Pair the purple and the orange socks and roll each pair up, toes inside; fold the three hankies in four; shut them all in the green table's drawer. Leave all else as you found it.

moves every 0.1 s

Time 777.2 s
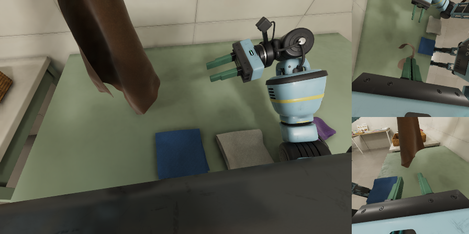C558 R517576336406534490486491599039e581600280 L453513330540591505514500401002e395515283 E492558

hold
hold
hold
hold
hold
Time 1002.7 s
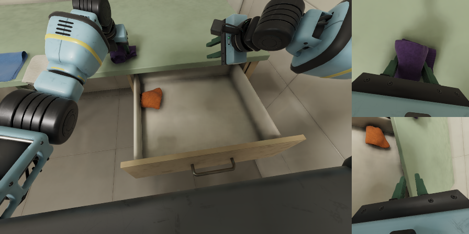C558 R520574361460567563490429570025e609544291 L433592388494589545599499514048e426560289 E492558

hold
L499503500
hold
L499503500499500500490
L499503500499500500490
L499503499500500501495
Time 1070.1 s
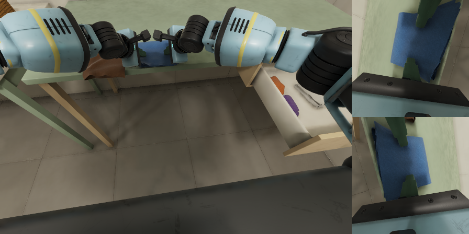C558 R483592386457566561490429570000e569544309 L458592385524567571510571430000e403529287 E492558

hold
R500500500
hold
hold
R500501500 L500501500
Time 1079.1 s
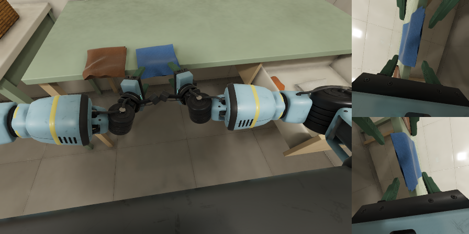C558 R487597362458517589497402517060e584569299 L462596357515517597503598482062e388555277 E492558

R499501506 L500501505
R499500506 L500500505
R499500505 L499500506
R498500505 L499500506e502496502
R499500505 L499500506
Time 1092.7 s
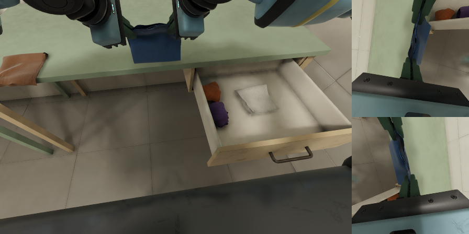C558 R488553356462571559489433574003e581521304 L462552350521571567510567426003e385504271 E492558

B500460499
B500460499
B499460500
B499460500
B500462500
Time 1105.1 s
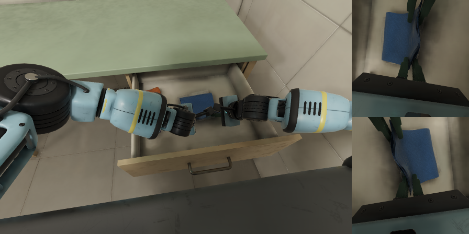C558 R533634339464580547488446583012e616559281 L508633334522580556512555417012e430550291 E492558

R500496498 L500496497
R500496498500500500506 L501495498500500500503
R501496497 L501495497
R501495496 L501496495
R501495494 L501496494
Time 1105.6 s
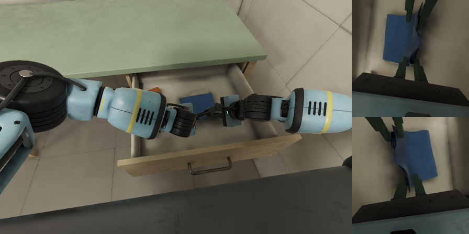C558 R534632338464580547488446583019e617558281 L508631332522580556512555417019e430548291 E492558

R501496494 L501495494
R501496493500500500503 L501495494
R501494493 L501495494499500500503
R501493495 L501493495
R500492497500500500504 L500491496500500500505
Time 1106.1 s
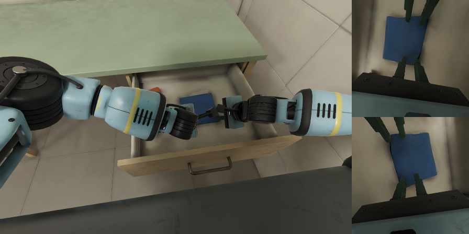C558 R534629335464580547488446583022e619557279 L508628329522580555512554417022e429546292 E492558

R499489498e502492501 L499488498e499489501
R498484499500500500505 L498484500500500500504e498486501
R497478499 L497479500e496483501
R496474499500500500504 L496475500500500500504
R496471500 L495471499
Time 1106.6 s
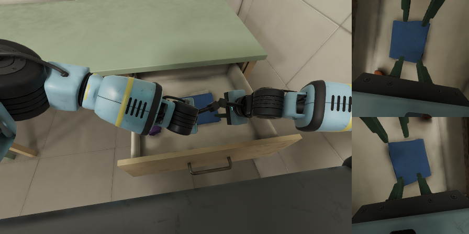C558 R533619334464580547489446583035e620552279 L507618328522580555512554417035e427539292 E492558

R496471500 L495470500
R497481500 L497480501
hold
hold
R500500500
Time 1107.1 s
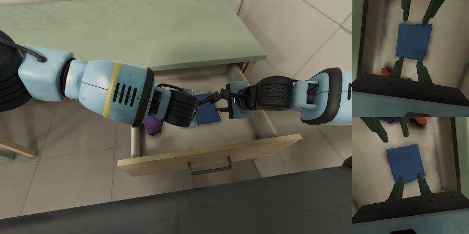C558 R532611334464580547489446583035e620549279 L506609328522580555512554417035e424533292 E492558

R499497500 L498497500501500500503
R495483500503499501500 L489484501504500500500
R489469500507499502503 L479469503507500500500e478476495
R484463499509499502500 L473463503509501500500
R481465498509499502500 L472466501509501501500
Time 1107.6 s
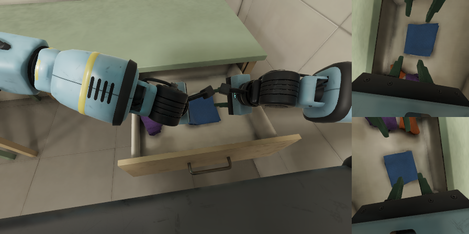C558 R527601334461575553489439578038e620547280 L498599329523575562511562422038e416526290 E492558

R479470498508499502500 L470472500508501500500
R477472498509499503504 L469473499509501500504
R473476497511499503500e488501514 L467477498511501501500e469487485
R470478497514498504500e482503517 L466478497514501501500e468490486
R466479496515498504500 L464480497516502501500e465498483
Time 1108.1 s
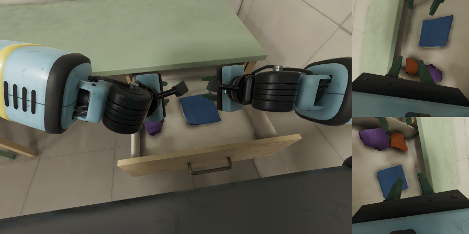C558 R514586333456562566490424565042e614547287 L481585328523562575509576435042e399519283 E492558

R462481494515498504503 L461482496516502501503e463501480
R458484493516498504500 L460484494516502501500e460505477
R459487493515499504500 L462487493514501500500e463507476
R474493496509499502500 L477493495509501500500e477506484
L492498499
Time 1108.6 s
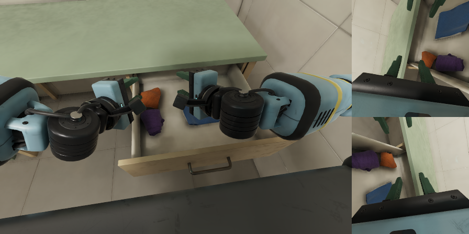C558 R495579330451541577494410544045e598554297 L463577325525541588507590457045e381521272 E492558

R501501500
hold
hold
R500500500
hold
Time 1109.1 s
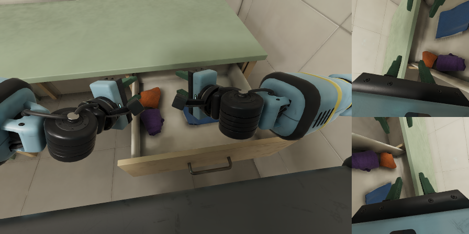C558 R495578330451541577493410544045e598553297 L463577325525540588506590457045e380521272 E492558

B500502500
B500506500
B500510500
B500513500
B500515500
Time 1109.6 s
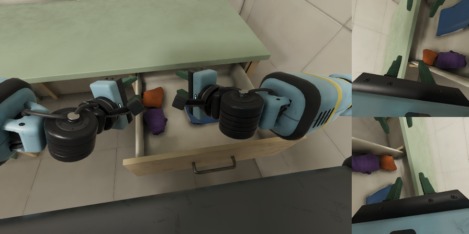C558 R495578330451541577493410544045e598553297 L463577325525540588506590457045e380521272 E492558

B500518500
B500521500
B500524500
B500527500
B500529500
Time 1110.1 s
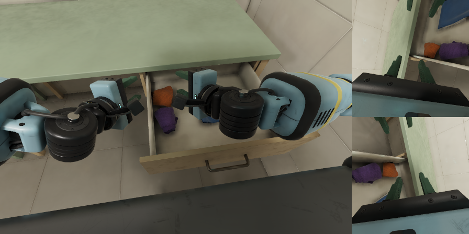C558 R495578330451541577493410544045e599553298 L463577325525541588506590457045e381521272 E492558

B500531500
B500533500
B500534501
B500535501
B500537500
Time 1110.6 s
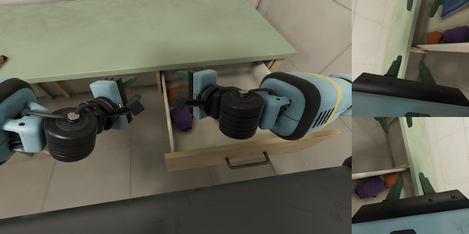C558 R495578330451541577493410544045e600553298 L463577325525541588506590457045e382521272 E492558

B500539500
B500539500
B500540500
B500540500
B500540500
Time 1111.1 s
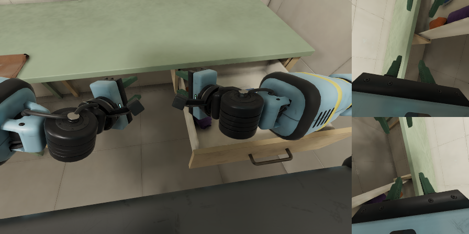C558 R495578330451541577493410544045e600553298 L463577325525540588506590457045e382521272 E492558

B500539500
B500539500
B500538500
B500537500
B500536501
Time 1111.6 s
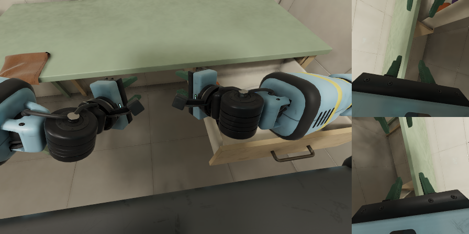C558 R495578330451541577493410544045e598553297 L463577325525541588506590457045e380521272 E492558

B500534501
B500533500
B500531500
B500529500
B500526500
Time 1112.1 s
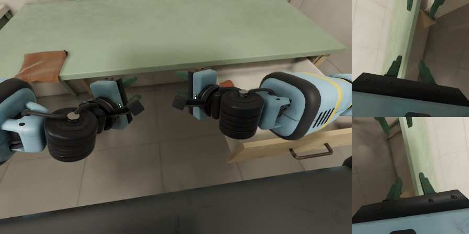C558 R495578330451541577493410544045e598553297 L463577325525540588506590457045e380521272 E492558

B500524500
B500521500
B500518500
B500515500
B500512500
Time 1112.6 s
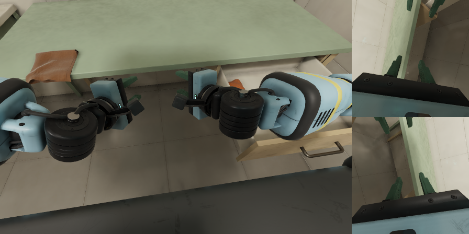C558 R495578330451541577493410544045e599553297 L463577325525540588506590457045e381521272 E492558

B500509500
B500506500
hold
B500501500
B501504500
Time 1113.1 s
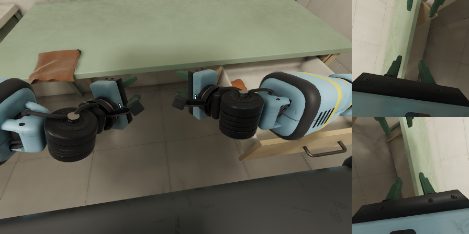C558 R495578330451541577493410544045e598553297 L463577325525541588506590457045e380521272 E492558

B502508500
B503511500
B504514500
B505518500
B505521500
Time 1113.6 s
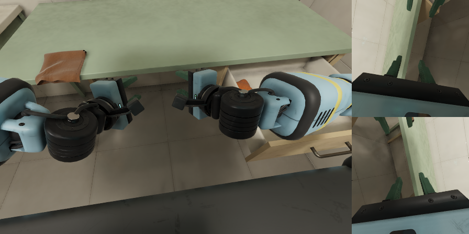C558 R495578330451541577493410544045e599553297 L463577325525541588506590457045e381521272 E492558

B506524500
B507527500
B508529500
B508531500
B508533500
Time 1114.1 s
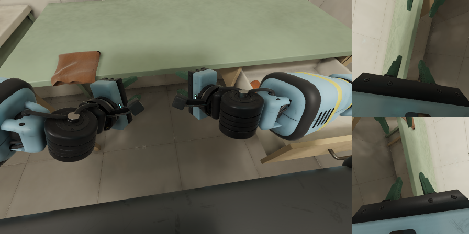C558 R495578330451541577493410544045e600553297 L463577325525541588506590457045e382521272 E492558

B509535500
B510537500
B510538500
B510538500
B510539499
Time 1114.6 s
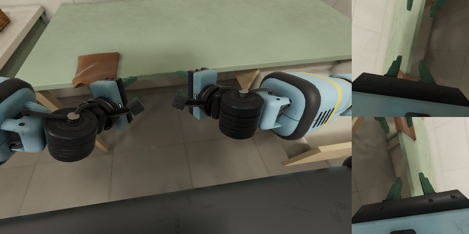C558 R495578330451541577493410544045e598553297 L463577325525541588506590457045e380521272 E492558

B510539499
B510540500
B510540500
B510539500
B510537500
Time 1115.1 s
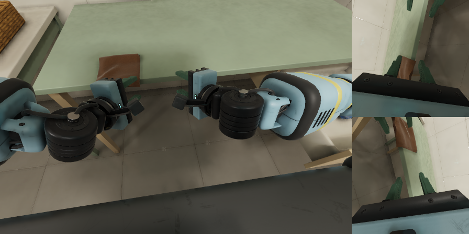C558 R495578330451541577493410544045e600553297 L463577325525540588506590457045e382521272 E492558

B509536500
B509535500
B509533500
B508531500
B507529500
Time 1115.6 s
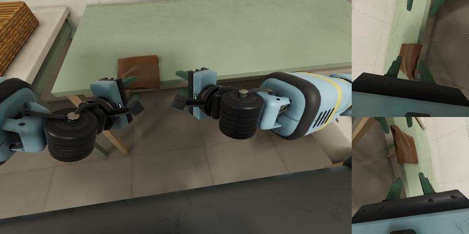C558 R495578330451541577493410544045e599553297 L463577325525541588506590457045e382521272 E492558

B507526500
B506523500
B505521500
B505518500
B504514500
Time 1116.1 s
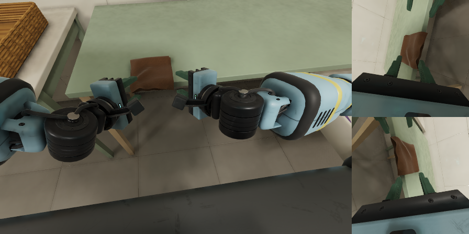C558 R495578330451541577493410543045e599553297 L463577325525540588506590457045e381521272 E492558

B503511500
B502508500
hold
hold
hold
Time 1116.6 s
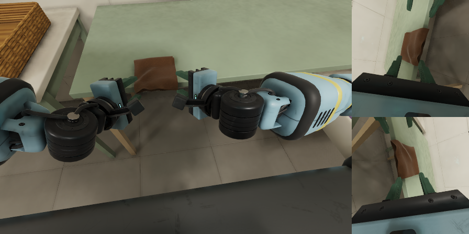C558 R495578330451541577493410544045e598553297 L463577325525540588506590457045e380521272 E492558

hold
hold
R495510502505501500505 L498511502505498501505
R490521503510503501510 L497521504509497502510
R489525505511503501500 L497525506511496503500
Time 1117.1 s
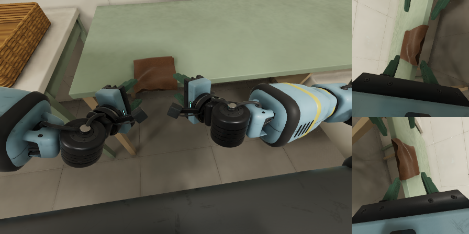C558 R492584331453533582495407535055e595559298 L462583326522533592505593465055e381527274 E492558

R490523506512503501503 L497523507511496503504
R493521508510503501500 L498521506510497502500
R494521509508503501504e488517498 L498520507508498501503e504532502
R494520512507502501500e489513499 L498519510507498501500e503530501
R495518513507502500500 L498517511506498502500e504527500
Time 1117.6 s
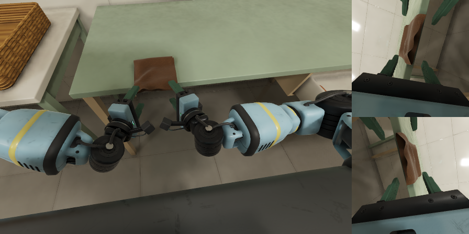C558 R489596336457519588497402519062e588570297 L461594331516519597503598481062e385543277 E492558

R497511509 L500510507504499501500e503517500
Le501507499
hold
hold
hold
R500500502 L499500502
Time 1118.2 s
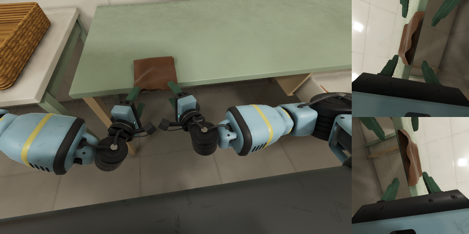C558 R488597337457517589497402517062e586572297 L461595332515517597503598483062e386548277 E492558

R500499504 L499499505
R500499505 L499499506
R499499506500500501497 L499499506500499500497
R499499506 L498499506
R500499505 L499499506
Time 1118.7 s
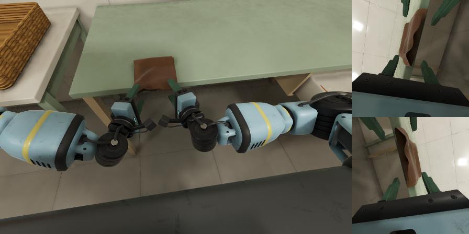C558 R488597340457517589498402517059e586571297 L460595335515517598503598483059e385547277 E492558

R500499504 L499499505
R499499505 L499499505
R499499505 L499499506
R499499505 L499499506
R500499506 L499499506
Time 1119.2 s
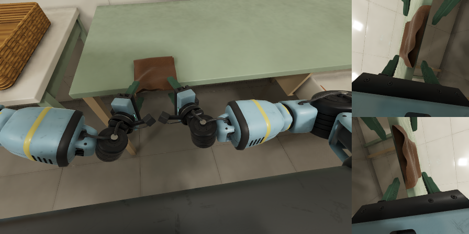C558 R487596342457517589498402517059e586571297 L459594338514517598503598483059e385546277 E492558

R500499505500500500497 L499499505500500501497
R500499505 L499499505e502495502
R499499505 L499499506
R499499505 L499500506
R499499505 L498500506
